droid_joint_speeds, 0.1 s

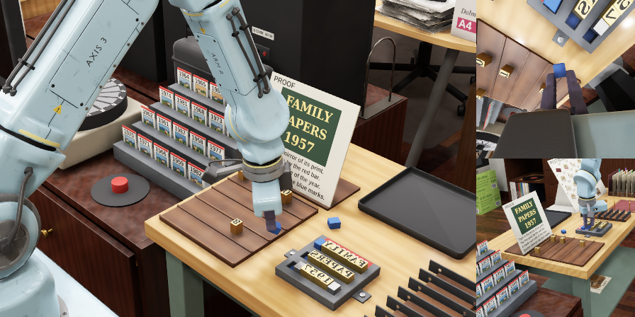R joints 1 40 -7 120 -5 18 34, 512 -65 66, 9 -9 -99, -70 -72 0, 15. Torso joints 504. Base. Camera -195 -706 769, 60 61 -53, 71 -70 -1

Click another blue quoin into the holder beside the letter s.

[0.70, 0.14, 0.72, -0.37, -0.74, 0.86, -1.19, 1.00, 0.000, 0.000, 0.000, 0.00]
